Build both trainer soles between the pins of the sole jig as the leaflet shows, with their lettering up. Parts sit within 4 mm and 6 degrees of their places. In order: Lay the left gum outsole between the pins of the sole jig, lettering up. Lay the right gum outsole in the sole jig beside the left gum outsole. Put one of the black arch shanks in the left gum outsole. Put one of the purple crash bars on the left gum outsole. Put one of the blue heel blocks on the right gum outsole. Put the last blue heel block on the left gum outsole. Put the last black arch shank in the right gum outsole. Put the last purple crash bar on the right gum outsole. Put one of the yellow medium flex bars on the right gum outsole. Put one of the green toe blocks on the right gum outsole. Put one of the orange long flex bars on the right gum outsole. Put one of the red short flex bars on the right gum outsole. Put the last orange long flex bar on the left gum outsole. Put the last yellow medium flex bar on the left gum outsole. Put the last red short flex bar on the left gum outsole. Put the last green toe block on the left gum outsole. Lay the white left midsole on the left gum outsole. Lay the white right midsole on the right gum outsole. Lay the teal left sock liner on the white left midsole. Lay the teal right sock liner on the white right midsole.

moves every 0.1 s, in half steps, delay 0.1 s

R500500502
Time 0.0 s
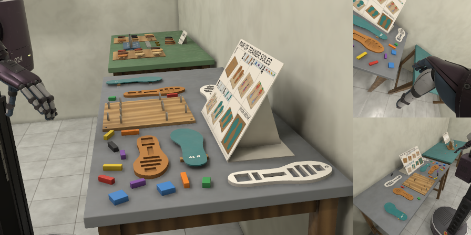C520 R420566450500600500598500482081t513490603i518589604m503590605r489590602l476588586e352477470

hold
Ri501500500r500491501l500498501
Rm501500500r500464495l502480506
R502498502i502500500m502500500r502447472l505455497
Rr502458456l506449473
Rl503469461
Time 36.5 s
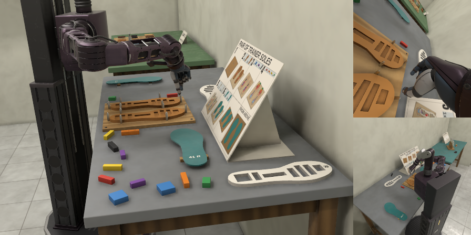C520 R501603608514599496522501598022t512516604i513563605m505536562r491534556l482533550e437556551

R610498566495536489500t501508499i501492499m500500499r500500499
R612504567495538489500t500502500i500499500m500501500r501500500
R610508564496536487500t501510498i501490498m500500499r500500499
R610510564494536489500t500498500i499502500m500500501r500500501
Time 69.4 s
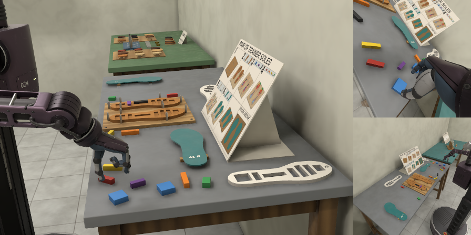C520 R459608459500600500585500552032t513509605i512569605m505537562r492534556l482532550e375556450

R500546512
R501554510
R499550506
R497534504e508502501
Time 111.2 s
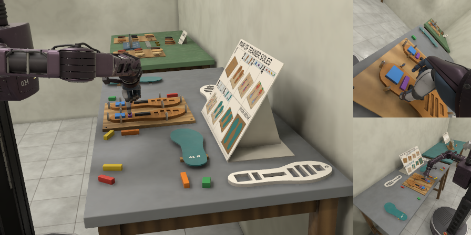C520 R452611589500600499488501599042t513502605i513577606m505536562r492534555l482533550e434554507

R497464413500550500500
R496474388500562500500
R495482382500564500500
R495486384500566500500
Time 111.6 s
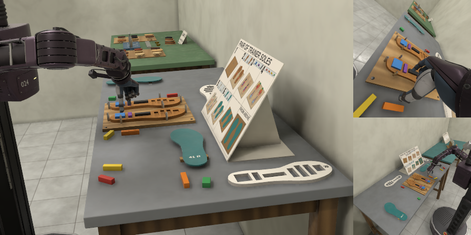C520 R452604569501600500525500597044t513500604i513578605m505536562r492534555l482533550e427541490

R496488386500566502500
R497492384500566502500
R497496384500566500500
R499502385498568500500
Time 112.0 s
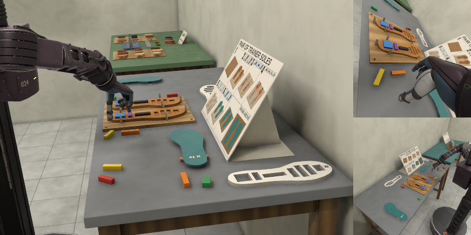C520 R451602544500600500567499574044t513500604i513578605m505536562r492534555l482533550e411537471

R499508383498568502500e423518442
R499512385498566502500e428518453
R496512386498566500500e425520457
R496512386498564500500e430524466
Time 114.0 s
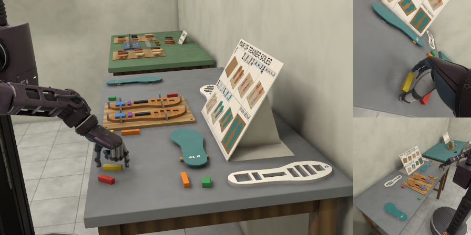C520 R451621497500600500600500490044t513500604i513578605m505536562r492534555l482533550e385552453

R500500502
Rt500505500i500496500
hold
Rt500505500i500496500
Rt500504500i500496500
Rt500504500i500496500
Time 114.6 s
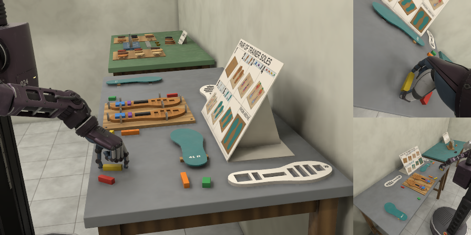C520 R451622497500600500600500490038t513505604i513574605m505536562r492534555l482533550e385552453

Rt500504500i500496500
Rt500503500i500496500
Rt500501500i500498500
Rt500506500i500493500m500500499r500500499l500500499
Rt500512499i501488499m500500497r500500497l501500498
Rt501514499i501487499
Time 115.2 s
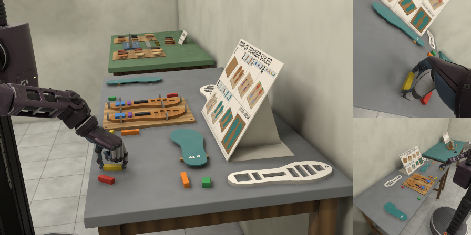C520 R451622497500600500600500490032t513508605i513569606m505536562r492534554l482533550e385552453

Rt501515498i501486498m500500497l501500498
Rm500500497r500500498l500500498
Ri501485498r500500498l500500498
Rm500500497r500500498l500500498
R498494502
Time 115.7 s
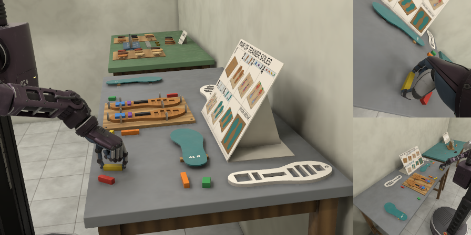C520 R451622497500600500600500490031t513509604i513569605m505537557r492534551l482533547e385552453

R498470502m500500498r500500498l500501498
R500444502e488470498
R501422504m500501498r499501498l500501498
R499416504
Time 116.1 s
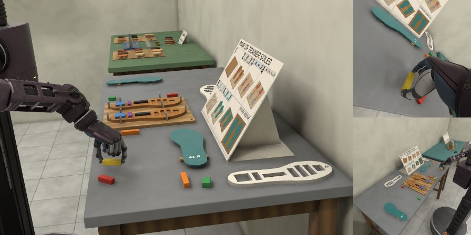C520 R451616497500600500599500490031t513509604i512569605m505537555r492534549l482534544e384549452

R498444502
R500478502
Rr500501499l500501499
hold
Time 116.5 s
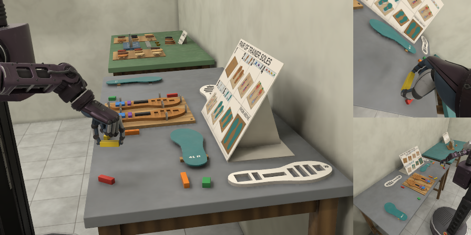C520 R450604497500600500600500490031t513509604i512569605m505538553r491535548l482534543e381545452

hold
hold
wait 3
B503501500
B512501499
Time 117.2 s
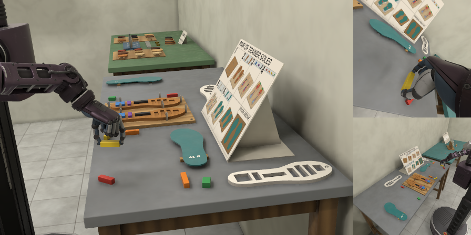C520 R451604497500600500600500490031t513509604i512569605m505538553r491536547l482535542e382545452

B525503498
R508504501500500502500 B538504497
B549505496
B556506495
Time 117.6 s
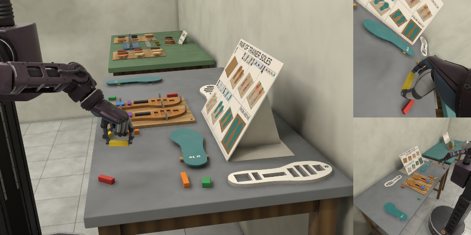C520 R459604496500600500599500489031t513509604i512569605m505538553r491536547l482535542e391545451

B560506495
B561506495
B559506495
B554506496
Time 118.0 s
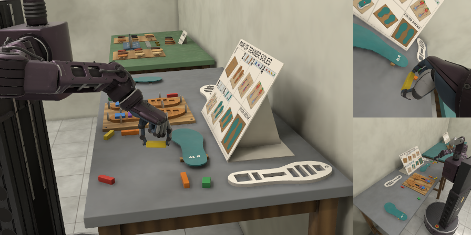C520 R485604493500600499599500488031t513509604i512569605m505538553r491536547l482535542e415545448

R497498504 B546505497
B536504497
B524502498
B511501499
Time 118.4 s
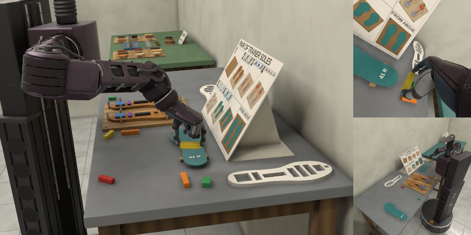C520 R505604490499600500599501487031t513509604i512569605m505538553r491536547l482535542e434545446

hold
hold
hold
hold
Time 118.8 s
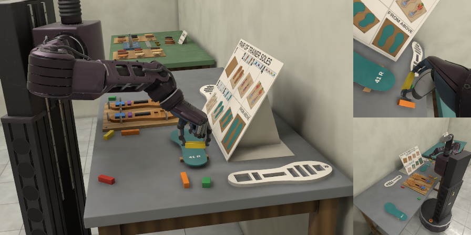C520 R507604489500600500599500487031t513509604i512569605m505538553r491536547l482535542e437545446

Rt500515498r500501500
hold
hold
R494496527500488500500
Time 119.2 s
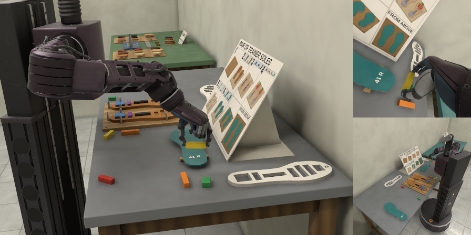C520 R507604489500600500599500487031t513509604i512569605m505538553r492536547l482535542e437545446

R488494555502474500500
R483492587504456499500
R478490612506444499500
R474490626506438501500e555482524
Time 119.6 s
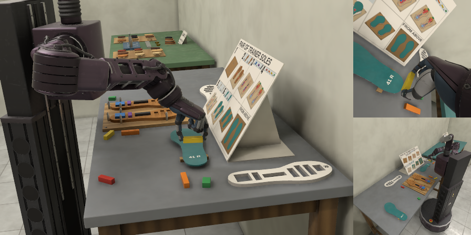C520 R505603499500600501600500505031t512509604i512569605m505538553r492536547l482535542e440544447

R475490628506436503500e566476532
R475490630508436503500e573478541
R473490629507436505500
R473494629505434505500
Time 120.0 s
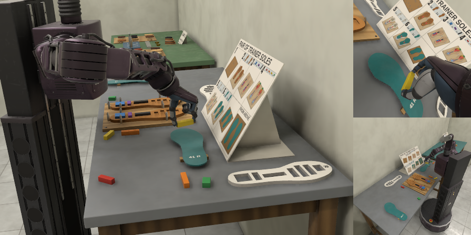C520 R500601526497600504587500549031t512509604i512569605m505538553r492536547l482535542e454540453

R475500630505436505500
R475508632505436505500e589484594
R475512630505436505500e584488605
R475512630503436507500e578502614
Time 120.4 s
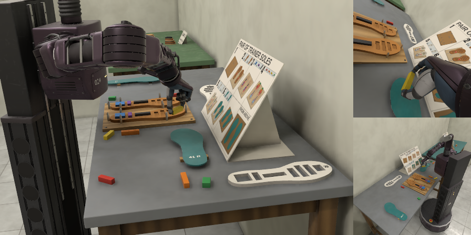C520 R494601554491599505554501584031t512509604i512569605m505538553r492536547l482535542e473536470

R477514632503436507500e572524620
R477514630503438507500
R476516624503440505500
R481524592501456504500
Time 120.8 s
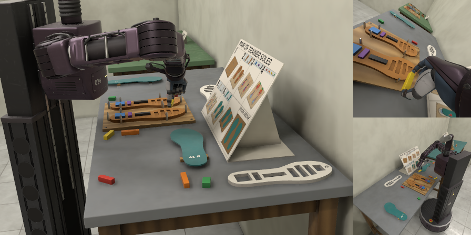C520 R489605581485599500510501599031t512509604i512569605m505538553r492536547l482535542e488541495

R486532557502472502500
R492522525502488500500
R497508508
hold
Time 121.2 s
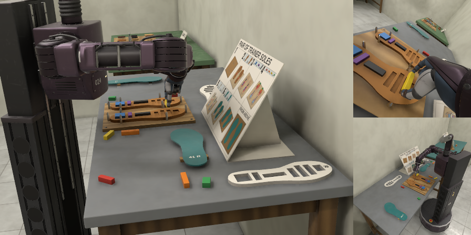C520 R486610595483598497487500599031t512509604i512569605m505538553r492536547l482535542e493551509

hold
hold
hold
R500500498
hold
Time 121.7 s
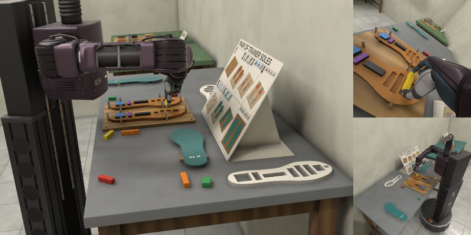C520 R486610595483598498487500599031t512509604i512569605m505538553r492536547l482535542e493551509

hold
hold
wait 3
R501512504494498499500
R503524507490498501500
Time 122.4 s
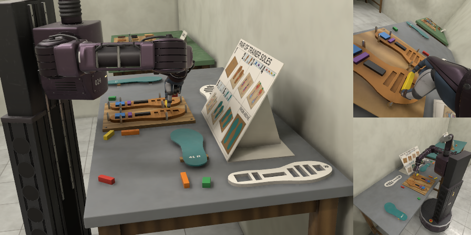C520 R487610594483598497487500599031t512509604i512569605m505538553r492536547l482535542e492551509

R501526506
R500520502e501504508
R500514500
R500510502
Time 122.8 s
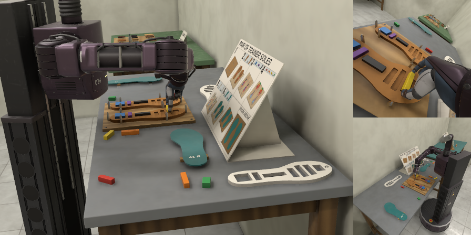C520 R487615595482598493486504599031t512509604i512569605m505538553r492536547l482535542e493553512

R499506504
R501502504501500496500e499514496
R496504499507500481500e498510486
R490506497515500468500t501511499i501489499
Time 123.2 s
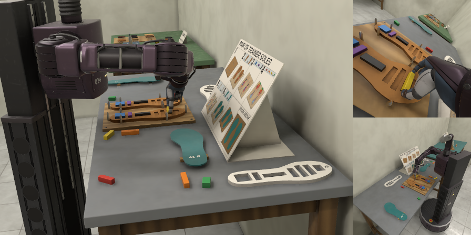C520 R488616595485599494486504599031t512509604i513569605m505538553r492536547l482535542e493555512

R490502497514500476500t500504500i500496500
R494500499505498491500t500499500i500501500
Rt500497500i500503500
R500500502t500495500i500505500
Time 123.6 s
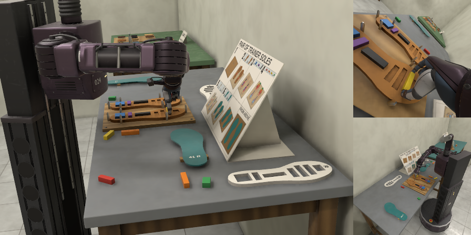C520 R487617595499600501486499599034t512508604i512570605m505538553r492536547l482535542e492553509

Rt500492500i500508500m500499504r500499504l500499503
Ri500506500m500500505r500499503
Rt500497500i500503500m500500505r500498505l501498505
Rm500500505r500500503l500499502
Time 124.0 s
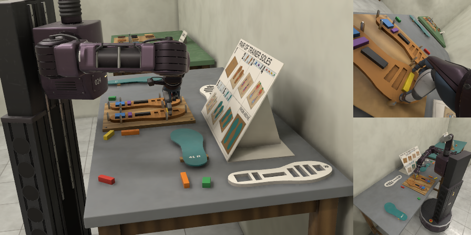C520 R487617595499600501486499599045t512500604i512578605m505537557r492535550l482534545e492553509

Rr500501503l501498503
Rm500500503r500500502l501499502
Rl500500501
Rl500500501
R498498502r500499501
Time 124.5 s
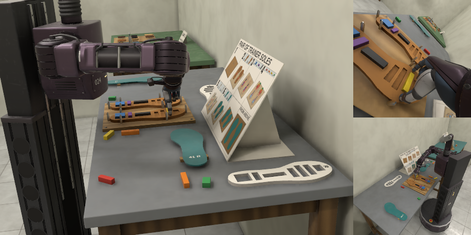C520 R487617595499600501486499599045t512500604i512578605m505537562r492535554l482532549e492553509

R498492502l500500501
R500482500t500506500i500495500r500499501
R501462494498502500500t500502500i500499500r500500501
R502444484t501507500i501494500m500500499r500500499e496456483
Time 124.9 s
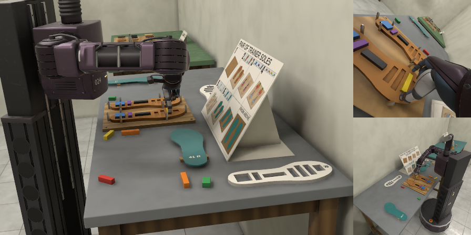C520 R487614595499600501486499599041t512503604i512575605m505537562r492534555l482532550e492552508

R512450447498502500500t500504500i500496500m500499500r500500501
R522464406498506500500t500504500i500496500
R525478382500508500500t500503500i500496500m500500501r500500501
R526486378500506500500t500503500i500496500
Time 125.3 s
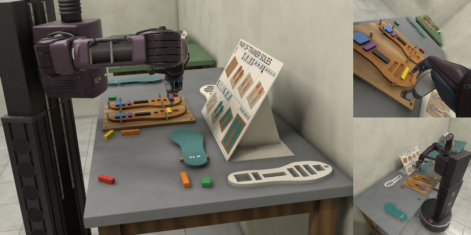C520 R490604581500600500489500599033t512508604i513571605m505536562r492534556l482532550e490545497

R526490378500506500500t500501500i500499500
R525492380498506500500t500507500i500493500m500500499r500500499e436506400
R526492378498506500500t500502500i500497500m500500499e429504407
R525490380498508500500t501508499i501492499m500500499r500500499l501501499e427506419
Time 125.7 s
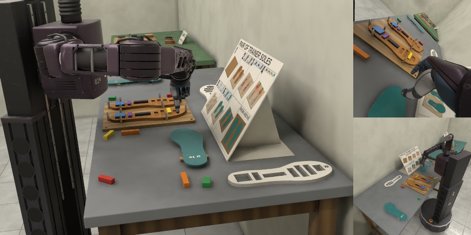C520 R496602554500600500494500600026t513512604i513566606m505537562r492534555l482532550e477546473

R527492381498508502500t500498500i500502500m500500501r500500501l501500500e429508431
R527496381498506502500m500500501r500500501e432512442
R528502379500506500500l500500501e436514452
R528508379500508500500i500502500e439514459
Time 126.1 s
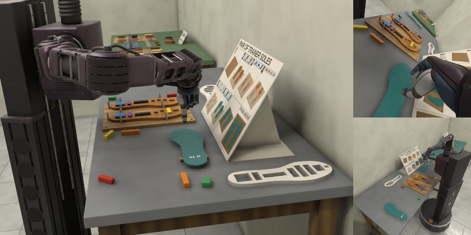C520 R501601528500600500499500600027t513512604i513566606m505537563r492534556l483532550e462548458

R528510379498508500500e452514471
R527510381498506500500e459510478
R527510381498506500500e468508483
R527508381498508500500e479506489
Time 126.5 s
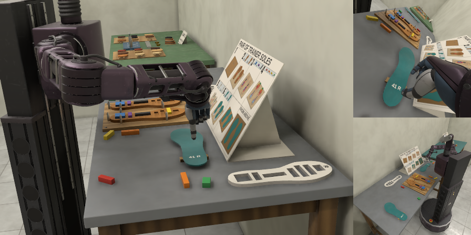C520 R507603502500600501505499600028t512511604i513567605m505537563r492534556l482533550e451551451

R527508383498508500500e489504494
R524510388498506500500
R521516412498506500500
R514518443
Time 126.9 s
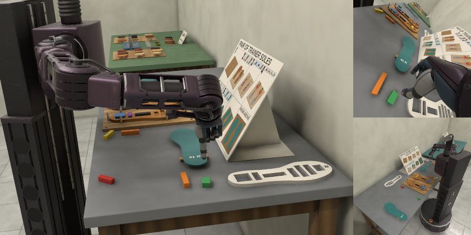C520 R512605476500600501510499600028t512511604i513567605m505537563r492534556l482533550e448553449

R508512475
R501504494
hold
hold
hold
